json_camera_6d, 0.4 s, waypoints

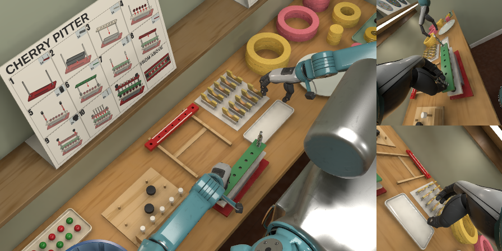R 280 -99 1591, -6 55 83, -89 -41 21, 53, tips 15 13 125, 24 80 126, 6 81 126. L 94 180 1419, 2 52 85, -28 82 -49, 6, tips 15 -37 124, 24 -58 125, 7 -57 125. Base. Camera 1383, 0 -58 -82
{"right": {"position": [0.280, -0.099, 1.591], "rotation": [-0.459, 0.724, -0.514, -0.886, -0.412, 0.211], "gripper": 0.053, "thumb": [0.015, 0.013, 0.125], "index": [0.024, 0.080, 0.126], "middle": [0.006, 0.081, 0.126]}, "left": {"position": [0.094, 0.180, 1.419], "rotation": [0.960, 0.227, -0.165, -0.279, 0.825, -0.492], "gripper": 0.006, "thumb": [0.015, -0.037, 0.124], "index": [0.024, -0.058, 0.125], "middle": [0.007, -0.057, 0.125]}, "base": [0.000, 0.000, 0.000]}

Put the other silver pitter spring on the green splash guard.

{"right": {"position": [0.263, -0.096, 1.592], "rotation": [-0.471, 0.719, -0.510, -0.880, -0.422, 0.217], "gripper": 0.042, "thumb": [0.015, 0.020, 0.124], "index": [0.024, 0.076, 0.126], "middle": [0.006, 0.076, 0.125]}, "left": {"position": [0.094, 0.179, 1.419], "rotation": [0.960, 0.227, -0.164, -0.279, 0.825, -0.492], "gripper": 0.000, "thumb": [0.014, -0.039, 0.123], "index": [0.024, -0.057, 0.125], "middle": [0.007, -0.055, 0.125]}, "base": [0.000, 0.000, 0.000]}
